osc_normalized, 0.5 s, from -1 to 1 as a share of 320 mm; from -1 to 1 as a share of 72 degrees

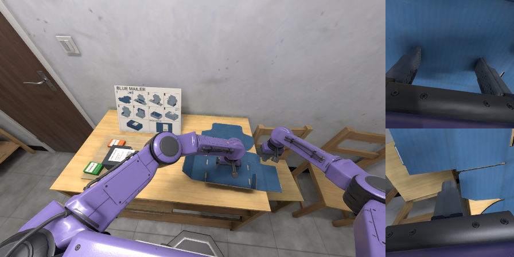R 594 -330 20, 0 0 -100, -1 100 0, 0. L 507 -112 16, 8 0 -100, -1 100 0, 94. Base. Head 9 48. Camera 125 13 731, 66 10 -74, 16 -99 0

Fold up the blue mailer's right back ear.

[0.002, 0.035, -0.034, 0.000, 0.000, 0.000, 1.00, 0.000, 0.000, 0.000, 0.000, 0.000, 0.000, -1.00, 0.000, 0.000, 0.000, 0.000, 0.000]
